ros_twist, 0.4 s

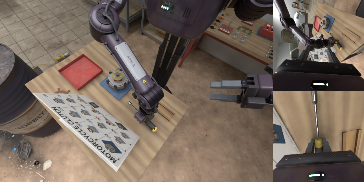R 436 80 866, 0 0 -100, -96 28 0, 27. L 334 255 1194, 19 -86 -48, -11 47 -88, 60. Base. Camera 638 122 1539, -42 -21 -88, -52 85 4

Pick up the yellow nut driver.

right_twist: {linear: {x: -0.046, y: -0.032, z: 0.277}, angular: {x: 0.39, y: 0.05, z: 0.42}}
right_gripper: {position: 0.000}
left_twist: {linear: {x: 0.005, y: -0.024, z: -0.016}, angular: {x: 0.00, y: 0.00, z: 0.00}}
left_gripper: {position: 0.060}
cmd_vel: {linear: {x: 0.000, y: 0.000}, angular: {z: 0.000}}
